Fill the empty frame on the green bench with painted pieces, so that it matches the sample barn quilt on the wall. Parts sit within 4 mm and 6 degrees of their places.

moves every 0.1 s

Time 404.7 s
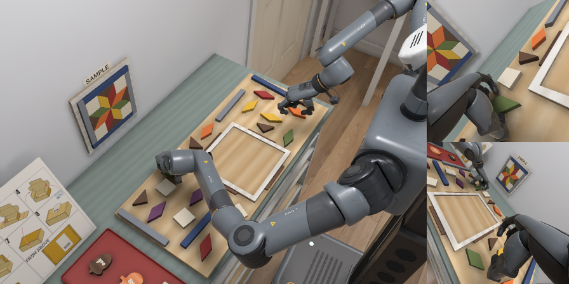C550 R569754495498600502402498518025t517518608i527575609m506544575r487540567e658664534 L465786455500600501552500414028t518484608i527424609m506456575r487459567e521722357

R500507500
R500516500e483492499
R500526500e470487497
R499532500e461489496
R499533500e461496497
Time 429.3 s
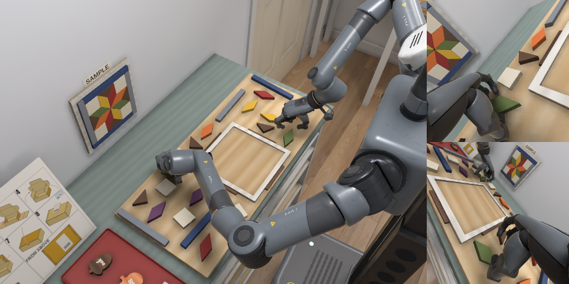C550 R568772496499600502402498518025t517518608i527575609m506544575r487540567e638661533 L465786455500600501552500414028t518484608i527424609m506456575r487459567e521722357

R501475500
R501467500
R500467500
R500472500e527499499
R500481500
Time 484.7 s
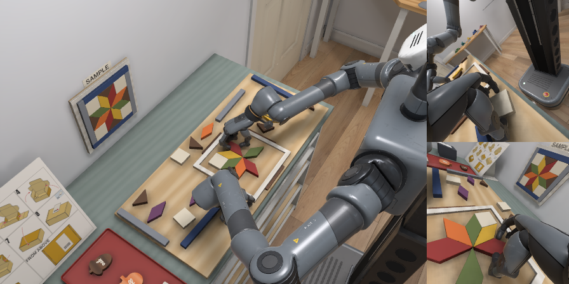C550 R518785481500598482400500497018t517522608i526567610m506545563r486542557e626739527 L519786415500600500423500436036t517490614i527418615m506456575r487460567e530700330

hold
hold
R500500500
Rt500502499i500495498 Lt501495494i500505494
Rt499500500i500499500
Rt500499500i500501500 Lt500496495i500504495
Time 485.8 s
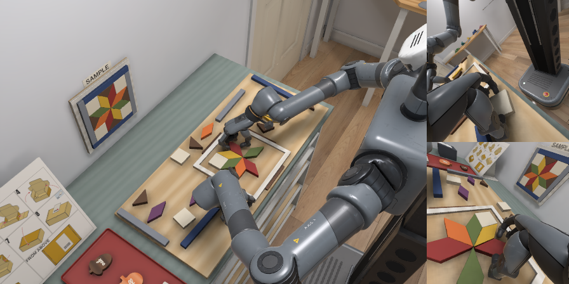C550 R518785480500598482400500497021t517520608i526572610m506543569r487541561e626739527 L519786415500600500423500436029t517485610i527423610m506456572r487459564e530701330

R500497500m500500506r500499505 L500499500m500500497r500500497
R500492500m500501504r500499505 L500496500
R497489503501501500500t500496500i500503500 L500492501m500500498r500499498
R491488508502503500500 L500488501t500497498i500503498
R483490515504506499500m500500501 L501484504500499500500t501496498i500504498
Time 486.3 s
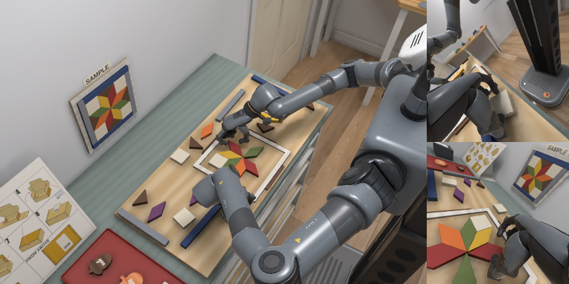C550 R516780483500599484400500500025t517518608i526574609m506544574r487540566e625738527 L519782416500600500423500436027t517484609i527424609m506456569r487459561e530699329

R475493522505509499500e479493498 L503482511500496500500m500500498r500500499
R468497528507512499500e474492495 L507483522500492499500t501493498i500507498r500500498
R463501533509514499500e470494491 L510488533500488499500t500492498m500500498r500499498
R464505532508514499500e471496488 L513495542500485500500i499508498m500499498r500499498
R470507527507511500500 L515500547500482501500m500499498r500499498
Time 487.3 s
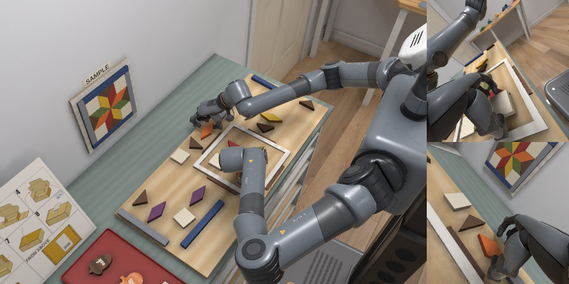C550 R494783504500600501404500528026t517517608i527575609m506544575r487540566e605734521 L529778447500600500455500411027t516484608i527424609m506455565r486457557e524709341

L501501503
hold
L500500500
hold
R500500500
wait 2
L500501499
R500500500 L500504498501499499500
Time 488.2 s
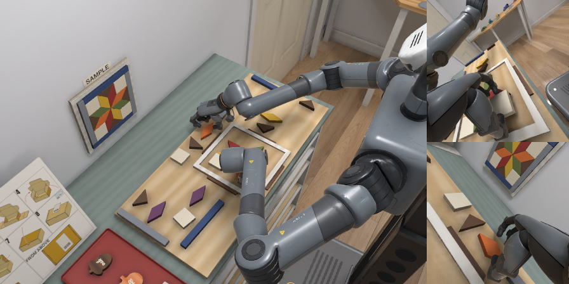C550 R494783503500600501404500528026t517517608i527575609m506544575r487540566e605735521 L530779447500600501456501410027t516484608i527424609m506455564r486457557e524709341

R500503500 L500509498
R500507499 L500512499e500503501
R500509499 L501510501e499503503
R500508500 L500505502e499502503
R500505501 L501502502
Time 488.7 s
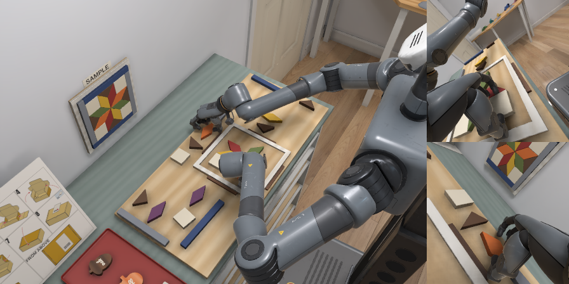C550 R494787503500600501404500528026t517517608i527575609m506544575r487540566e605736520 L529783447501600501456502410027t516484608i527424609m506455564r486457557e524711341

R500503501t500503499i500497499 L501501501t502494499i500506498
R500502500t500506499i499495499 L500501501t501498500i500502500
Rt500505500i499495500 Lt500501500i500499500
Ri499495500 Lt499501500i500498500
Rt500500501i499495500 Lt499502500i500497500
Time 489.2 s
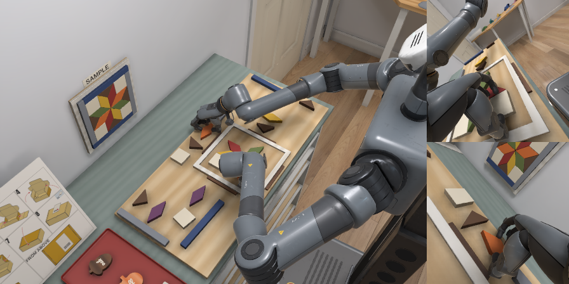C550 R494787503500600501404500528018t517522608i526569609m506544575r487540566e605736519 L530783448501600502456502410029t517485608i527423609m506455564r486457557e524711342

Rt500499499i500498499
R501500500t501502499i500498499m500500497r500500498 L500499500i500498501
R501497500r500500497 L500495500
R500494500t501504499i500497499m500500497 L499490500500499500500t501497499i500503500m500501511r500503510
R500489500t500504499i500495499m500500497r500500497 L493490498500496500500t501498500i500502499r500502509
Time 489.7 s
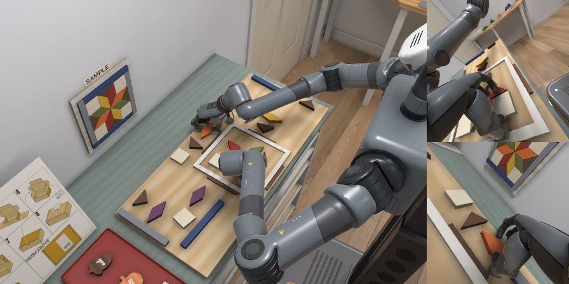C550 R494786503500600501404500528017t518522608i526569609m506544572r487540564e605736520 L529781448501600501457502410028t517485608i527423609m506457570r487460562e524710341

R501485500t500504499m500500497r500500497 L485493496500492500500t501496500i500504499m500500506r500501505
R506481497500499500500t500505499i500493498m500500497 L472496492500486500500t501500500i500501500m500500503r500500502
R513479492500497500500t500506498i499492497m500500497r500501497 L462497490500480499500t501497499i500503499m500500501r500500501
R522482487500494500500t500507498m500500497 L455498488500476499500t500500499i500500501r500500502
R530488483500492500500e521499514 L451500487499474500500i500499500r500500501
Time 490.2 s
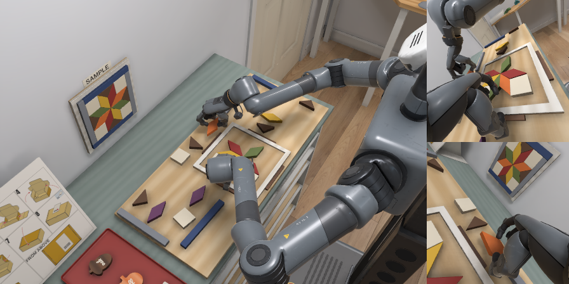C550 R501776499499600502403499523017t517523608i526568609m506544567r487541559e609734524 L510779443502600502490502401025t518482607i527425609m506456575r487460567e526707337

R536495479500491500500i499492497m500500497r500501498e525500514 L449500486499473501500i500499500
R539499476500490499500 L449500486500473501500
R541503475499489499500 L449500486500472501500
R540506476499489499500t501508497m500501499r500501499 L448500486500472501500
R534508480500491499500 L449500487499473500500
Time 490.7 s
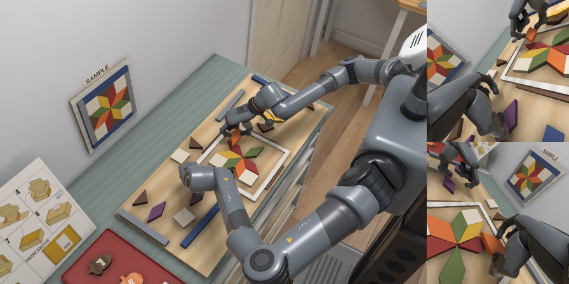C550 R521777487499600501400499504017t517523608i526568610m506544564r486543557e624736529 L483779436501600501540501408025t517483607i527425609m506456575r487460567e527708335

R527508484500493499500 L449500487499473500500
R518508489499495499500 L449501487499472501500
R510507494 L449502487499472501500
R504504498500499500500 L449502487499473501500
L450502488499473501500
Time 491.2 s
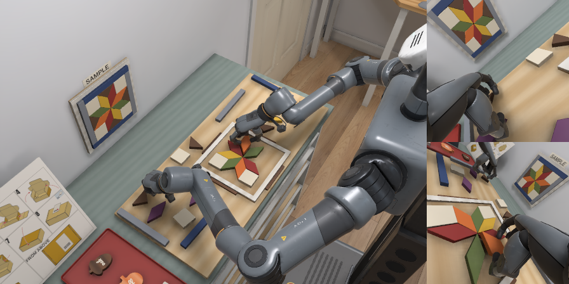C550 R528780483500600501400500498017t517523608i526568610m506545564r486543557e631737530 L458779430502600501576499435025t517483607i527425609m506456575r487460567e525714341

L457503490499477502500e492510520
L467505492499482502500
L479505495499488501500
L489504498500493501500
L496502499
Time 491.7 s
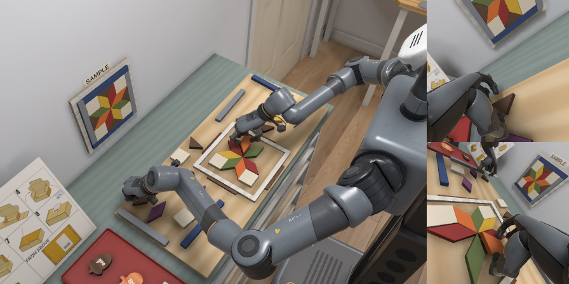C550 R528780483500600501400500498017t517523608i526568610m506545564r486543557e631737530 L441781427500600501592500460025t517483607i527425609m506456575r487460567e522718349

L499501500
hold
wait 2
R501501501498501500500
R502503503497503500500
R502507503 L500504501
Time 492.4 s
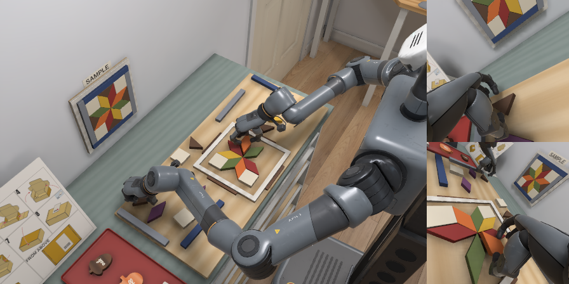C550 R528781483500600499400500500017t517523608i526568610m506545564r486543557e632737530 L441782426500600501592500461025t517483607i527425609m506456575r487460567e522719349

R501511501 L500507501
R499510498 L500509500
R498506496 L500508500
R499502496 L500506500
R499501497t501505498i499493497 L500503500t500498500i500502500
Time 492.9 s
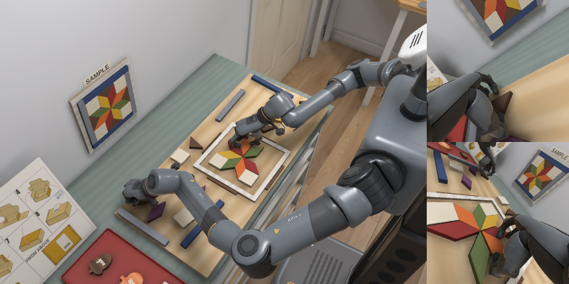C550 R528784482500600498400500501017t517523608i526568610m506545564r486543557e632739528 L441786427500600501592500461025t517483607i527425609m506456575r487460567e523721350

R500500498t501502499i500498499 Lt500496500i500505500
Rt500499500i500501500 Lt500496500
Rt500498500i500502500 Lt500496500i500505500
Ri500502500 Li500505500
Rt500498500i500504500m500499504r500499504 Lt500498500i500505500
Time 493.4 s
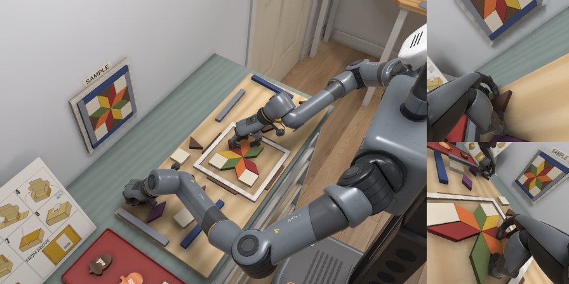C550 R528784482500600498400500501020t517521608i526570610m506545564r486543557e632739528 L441786427500600501592500461018t517478607i526431609m506456575r487460567e523721350

Rm500499507r500499505 Lt500501500i500501500
Ri500501499m500499507r500499505 Lt500498500i500502499m500500498r500500498
R500499500m500500506r500499505 Lm500500497r500500497
R500495500m500500504r500499504 L501498500t501496500i500504499m500500497r500500497
R500490501500499500500t500498500i500503500m500500503r500499503 L500495500m500500497r500500497
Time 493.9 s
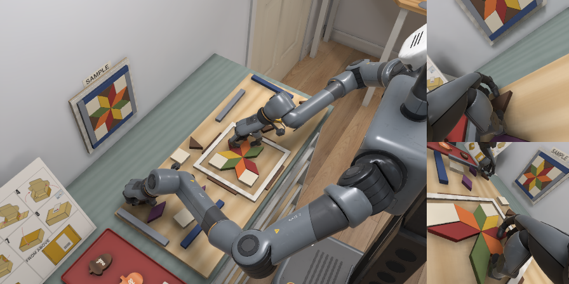C550 R528784482500600498400500501021t517520608i526572609m506543573r487541565e631739528 L441785427500600501592500461017t517477608i526432609m506456572r487460564e523721350

R503489504500495500500r500499502 L500490500t500496499i499505499m500500497
R507490508500488500500e507481515 L501485501t500495498i499506498m500500497r500500497
R512493515500480500500t501499500 L506482505t500494498i499507498m500500497
R517495520500473500500 L512482510
R521498525500467500500 L521486517t501493497i499508496m500500497r500499498
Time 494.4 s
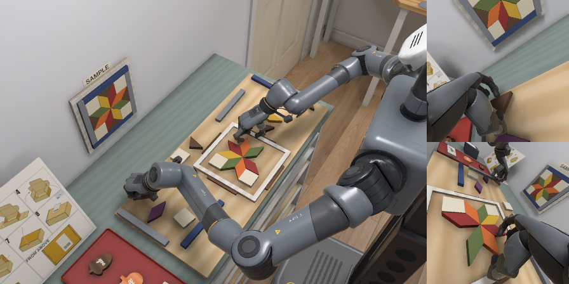C550 R533779488500600499404500473025t517518608i527575609m506543574r487540567e637728536 L444778429500600501592501461016t517477608i526432610m506456567r487460560e522718348

R522500528500463501500 L529491522500501500500
R522503529501462501500 L535496527e500502502
R521505528501463500500 L538499530i499509496m500499498r500499498
R518506524500468500500 L540500532500501499500
R514506519499474500500 L540500531
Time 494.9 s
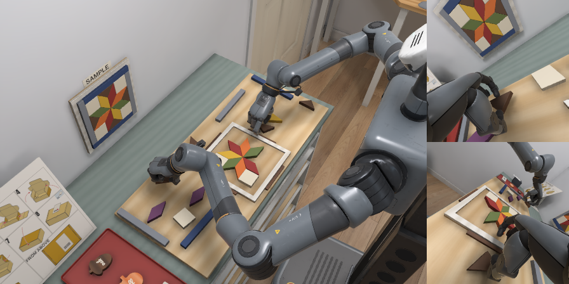C550 R544781502499600500440499420025t518518608i527575609m506543574r487540567e640710543 L462776443500600501591501460017t517477608i526432610m506455564r487458558e523720350

R510506512500483500500 L540500531500501500500
R506504506500490500500 L540500531500502500500
R503503502 L541500531e498510518
R501501501500499499500 L540499531e498509521
L540499532500501500500e499511523
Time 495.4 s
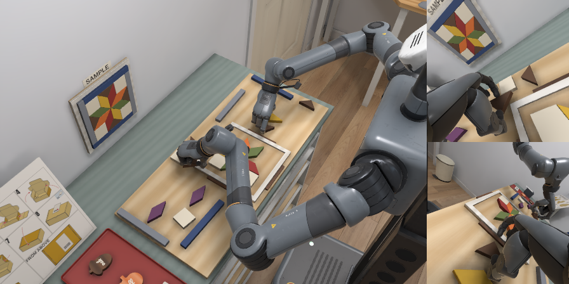C550 R547783505499600499455499411025t518518608i527575609m506543574r487540567e640711543 L484775459500600501591500458017t517477608i526432610m506455564r487458557e523727358

L541500532
L541502531500501499500
L539503530500501499500
L533505526
L526505520500501500500e502506520
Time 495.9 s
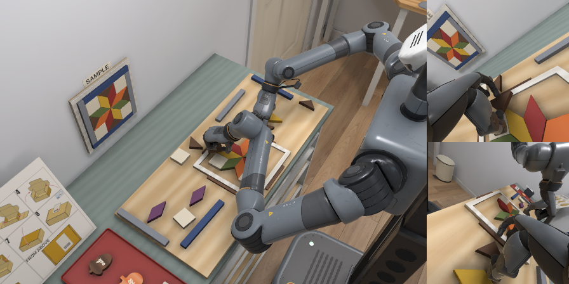C550 R547783505499600499455499411025t518518608i527575609m506543574r487540567e640711543 L505777475501600501590500457017t517477608i526432610m506455564r487458557e524734372

L517504513
L510504507500501500500
hold
L501501500
hold
hold
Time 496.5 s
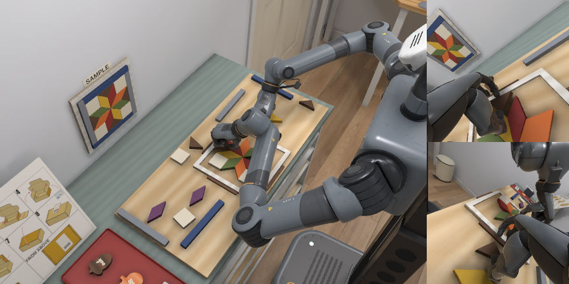C550 R547783505499600499455499411025t518518608i527575609m506543574r487540567e640711543 L510778478501600501590500456017t517477608i526432610m506455564r487458557e525735376

hold
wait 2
L500501500502498498500
L500504499503497496500
R500504500 L501508499502498497500
R500508500 L501511500501499499500
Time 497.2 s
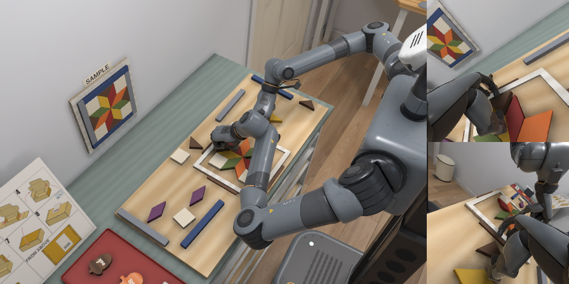C550 R547783505499600499455499411025t518518608i527575609m506543574r487540567e640711543 L510780478504600503591498458017t517477608i526432610m506455564r487458557e526736375

R500509500 L501509500
R500508500 L502505499
R500506500 L502503499
R500503500 L502501499
L501500499
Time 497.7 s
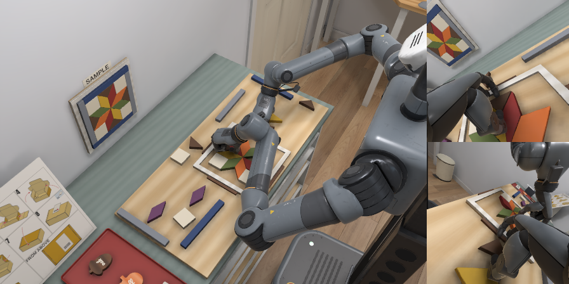C550 R547787505499600499455499411025t518518608i527575609m506543574r487540567e639713542 L511783478504600504591498458017t517477608i526432610m506455564r487458557e527737375

hold
hold
Rt500503500i500497500 Lt501494498i499507497r500499499
Rt500505500i500495500 Lt501498499i500502499r500500499
Ri500495500 Lt500501500i500499500r500501500
Ri500495500 Lt500502500r500501501
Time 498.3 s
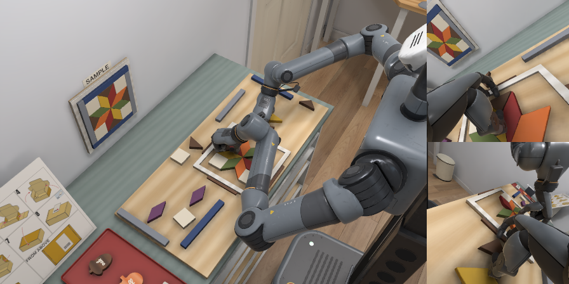C550 R547787505499600499455499411018t518522608i526570609m506543574r487540567e639713542 L511783478504600504591498458017t517477608i526432610m506455564r487458557e527737375

Rt500502500i500495500 Lt500503500i500498500
Rt499500500i500498500 Li500496500m500501504r500501503
Rt500500499i500498499 Lt500501500m500500506r500501505
Rt500502498i500497498m500500498r500500498 Lm500500506r500501506
Rm500500497r500500497 Lm500500506r500500506
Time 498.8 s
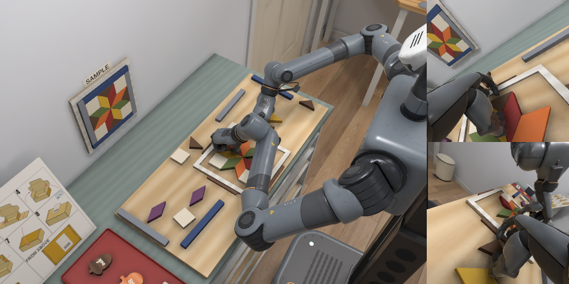C550 R547787505499600499455499411017t517522607i526568608m506543573r487540565e639713542 L511783478504600504591498458021t517480608i526428610m506456570r487460563e527737375

R500498500t501504499i500496499m500500497r500500497 L500495500i500500499m500501505r500500504
R500494500i500495499m500500497r500500497 L499490500t500502499i500498499
R500489500t501504499i500494498m500500497r500500497 L493490499t500508502i501492502m500500502r500500501
R500486498t500505499i499493498m500500497r500500497 L485493497t500510506i501490506
R496483492500503500500 L473496495499501501500
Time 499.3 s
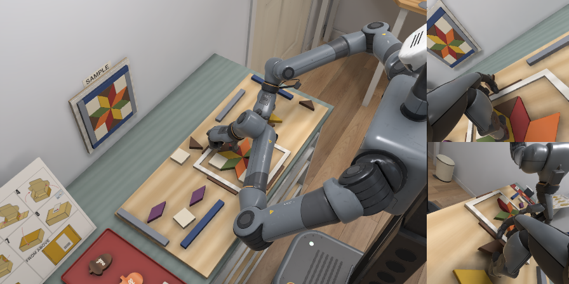C550 R546782505499600499454499411016t517523608i526568609m506544568r487540561e640711543 L507779477504600504591498458034t517488612i527419613m506456575r487460566e526736374

R491482484500506500500t501507498i499492497m500500497r500501498 L464498493e492488494
R484487473500511500500 L456499491499501501500e492486494
R480494464500515500500m500500497r500501498 L452500490499501502500e493487495
R480500463500515500500 L451501490499501502500
R483504467500512500500 L452502491499501502500
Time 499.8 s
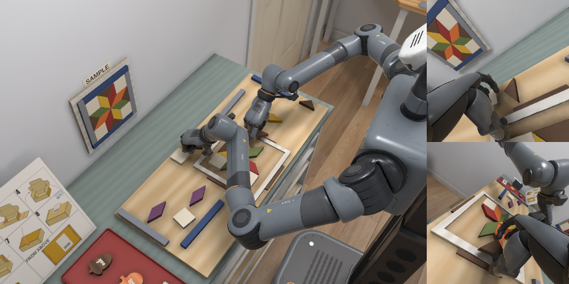C550 R537778489500600500436500423016t517523608i526568609m506544565r487541558e634713542 L482779473502600501590499456037t517490614i527417615m506456575r487460566e522729372

R488505478500509500500m500501499r500501498 L459503493
R493504487499505501500 L469505494500501501500
R498503494499502501500 L480504496500501501500
L489503498
hold
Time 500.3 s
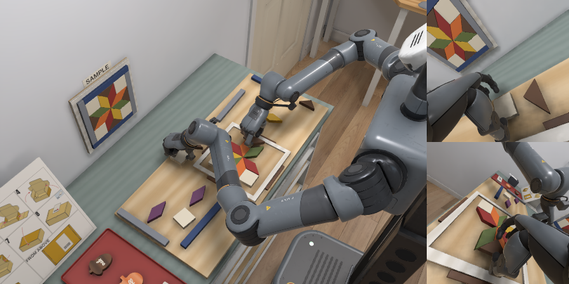C550 R535780484499600499431499428017t517523608i526568609m506545564r486542556e631717540 L469781471501600500589500455037t517490614i527417615m506456575r487460566e520727373

L499501500
hold
hold
hold
R500501500501501499500
R499504501501502499500
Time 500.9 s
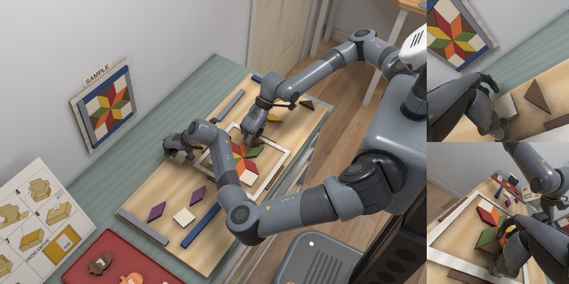C550 R535780484500600500430500428017t517523608i526568609m506545564r486542556e630717540 L469782471500600501589500455037t517490614i527417615m506456575r487460566e521728374

R499508500500502499500 L501504500
R500510500 L501508500
R500508500 L500509500
R499505499 L500507500
R499503499 L500505500
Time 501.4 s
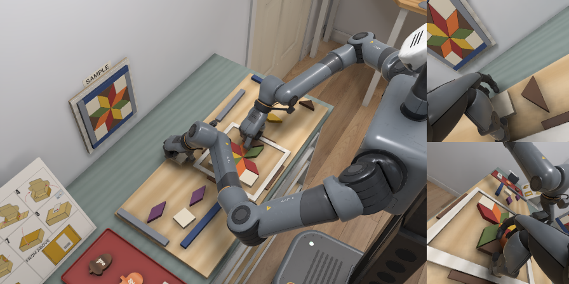C550 R534784484501600500429500429017t517523608i526568609m506545564r486542556e630719539 L469785471500600501589500455037t517490614i527417615m506456575r487460566e521729374

R500502499 L500503500
hold
R500500499
Rt501505498i499494497 L500500500t500497496i500503496
Rt501502499i500498499 Lt501495494i500505494
Rt500499500i500501500 Lt500495495i499505495
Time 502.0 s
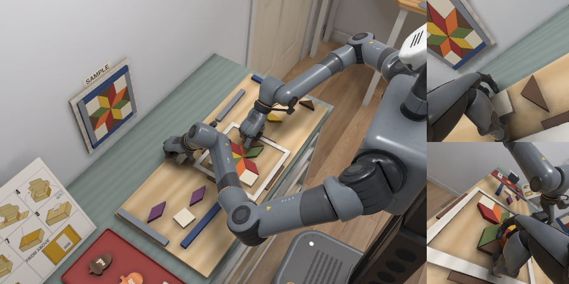C550 R534784484501600500429500429017t517523608i526568609m506545564r486542556e630720539 L469786471500600501589500455032t517487610i527421611m506456575r487460566e521729374

Rt500498500 Lt500495497i500505498
Rt500497500i500502500 Lt500499500i500501500
Ri500504500m500499504r500499503 Lt500498501i500502500m500500499
Rm500499507r500499505 Lt501497500i500503499m500500497r500500498
Rm500499507r500499505 Lt501495499i500505499r500500497
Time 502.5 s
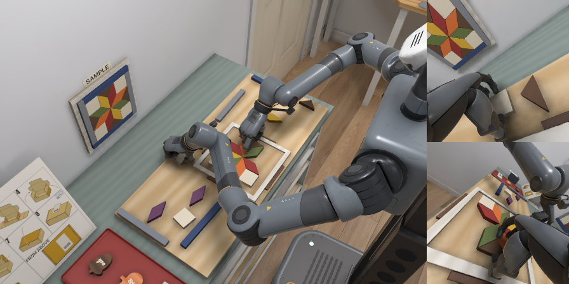C550 R534784484501600500429500429021t517520608i526572609m506543568r487541559e630720539 L469786471500600501589500455028t517484608i527423609m506456574r487460566e521729374

R500499500m500500506r500499506 Lm500500497
R500494500r500499505 L500498500m500500497r500500497
R500490501t500498500i500502500m500501503 L500495500t500496499m500500497
R503489507500501500500t500497500i500503500r500500502 L500490500r500499498
R508491514500502500500 L502485501t500495499i499506498m500500498r500499498
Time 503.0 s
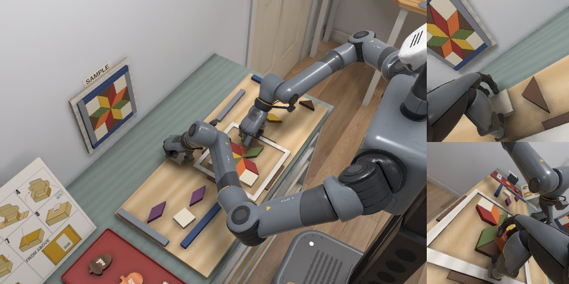C550 R535781485501600500429500430024t517518608i526574609m506544575r487540566e631718540 L469784471500600501589500455027t517484608i527424609m506456569r487459562e521729374

R514493523500504500500 L507482503e496493498
R518496531500505500500 L515482506t501493499i500507498m500500497r500499498e497494497
R521498537500506500500 L526486510e499499501
R523500541500507501500 L535490514t501492498i499508497m500500497r500499498e501503505
R524502543500508501500 L543495517e503507509
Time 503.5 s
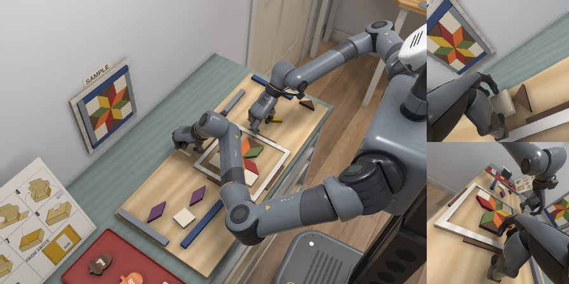C550 R544779502499600500422500437026t517517608i527575609m506544575r487540566e645709543 L480776475500600501589500455027t517484608i527424609m506456565r487458559e520727374

R523504542500507500500 L548499519e505509512
R519506536500506500500 L549500519
R515508528500505500500 L548500519i499508498m500499499r500500498
R510507518500503499500 L548502519
R506506510500502499500 L548503519
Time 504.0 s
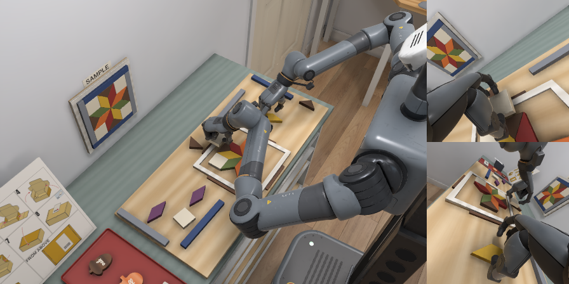C550 R554782519499600500416499445026t517517608i527575609m506544575r487540566e656702543 L506776485500600501589500455027t517483608i527424609m506455564r486457556e524733382

L541505516e507508520
L532505512e506505516
L520504507
L511503504
R500500500 L505503502
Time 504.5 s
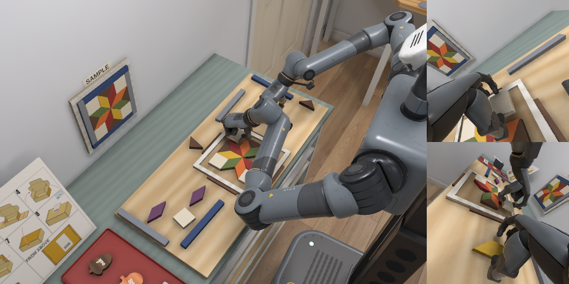C550 R555783520499600500416499446026t517517608i527575609m506544575r487540566e657701543 L521778490500600501589500455027t517483608i527424609m506455563r486457556e527736389

hold
hold
hold
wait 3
L501501499501499500500
L502504498502498501500
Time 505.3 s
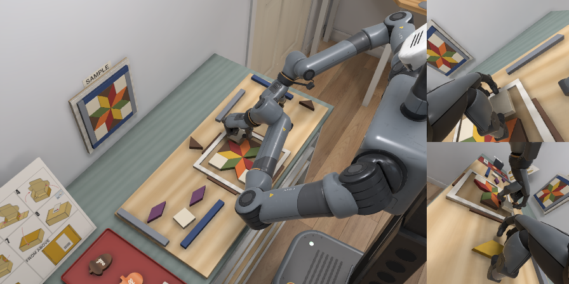C550 R555783520499600500416499446026t517517608i527575609m506544575r487540566e657701543 L521778490501600501590500456027t517483608i527424609m506455563r486457556e527737389

R500504499 L502508498502499501500
R500507499 L501510499
R500509500 L500508499
R500508501 L500505498
R500506500 L500503498
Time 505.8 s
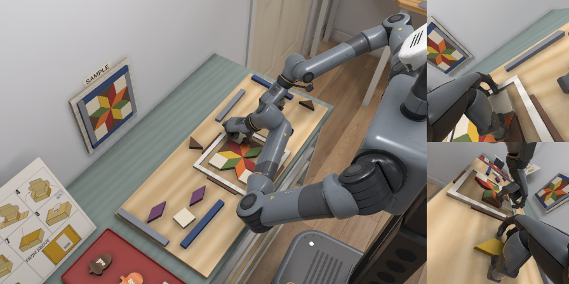C550 R555786520500600500416500446026t517517608i527575609m506544575r487540566e656703543 L522782489500600503590501457027t517483608i527424609m506455563r486457556e529738388

L500502498
R500501500
hold
hold
Rt501503500i500497500 Lt501494499i499507498
Rt500506500i499495500 Lt501498500i500502500
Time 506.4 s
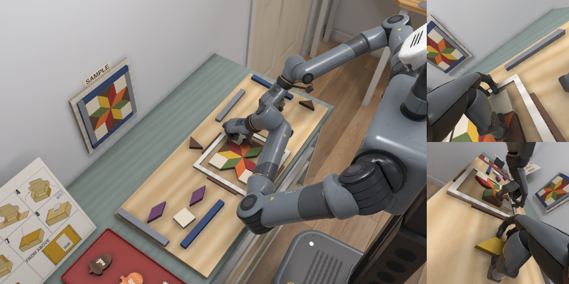C550 R555787520500600500416500446025t517518608i526574609m506544575r487540566e656704543 L522783489500600503590501457027t517483608i527424609m506455563r486457556e529739387

Ri499495500 Lt500501500i500499500
Ri500495500 Lt500502500i500498500
Rt500500499i499495500
Rt501498499i500498499 Lm500501504r500501504
Rt501501499i500497498m500500498r500500498 Lm500500506r500501505
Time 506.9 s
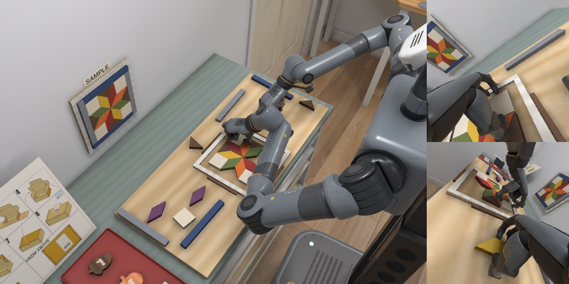C550 R554787520499600500416499446019t517521608i526568609m506544575r487540566e656704543 L522783489500600503590501457030t517485608i527422609m506455564r486458557e529739387

Rm500500497r500500497 Lm500500506r500501505
R500500500t500504499i500497499m500500497 L501499500m500500506r500501506
R500497499m500500497r500500497 L501494500m500500505r500501505
R500494499i500496499m500500497 L499490499t500503504i500497504m500500504r500501504
R500490500t500504499i500495498m500500497r500501498 L495491493t500504505i500496505
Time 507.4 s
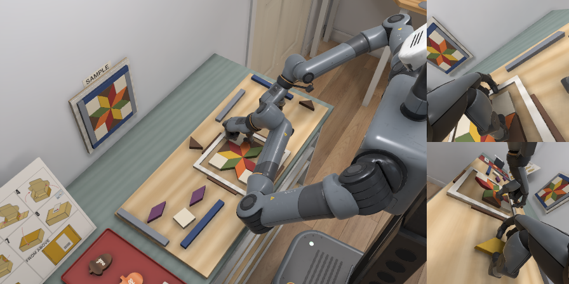C550 R555786520500600500416500446017t517523608i526569609m506544570r487540562e656703543 L522781489500600503590501457031t517486609i527421611m506456574r487460566e528738387

R499486499i499494498m500500497r500501498 L492494485500501500500i500497504
R497481492501499500500t500506498i499492497m500500497r500501498 L486497474500502500500t500502502i500499502e492493472
R495479484501497500500 L480498466500503500500
R491483472500496500500t501507498m500500497r500501497 L475499458499503500500
R488488463499496500500 L474500454499503499500
